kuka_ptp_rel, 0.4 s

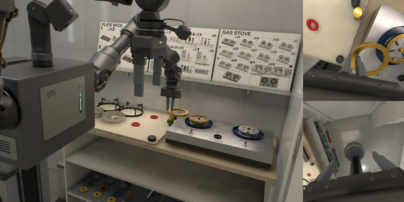R joints 164 -1 -141 93 -32 72 -172, 450 -76 479, 0 0 -100, 0 -100 0, 110. L joints -14 131 -38 104 -29 28 23, 308 665 166, -1 0 -100, 100 4 -1, 14. Torso joints 722. Base. Camera 664 -644 631, -32 90 -30, 93 35 5

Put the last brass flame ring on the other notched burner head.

R: PTP_REL {A1 -0.03, A2 0.03, A3 -0.05, A4 0.00, A5 0.01, A6 -0.02, A7 -0.05}
L: PTP_REL {A1 -17.94, A2 0.80, A3 16.03, A4 -17.97, A5 -1.02, A6 9.96, A7 2.09}
L: GRIP(0.4)
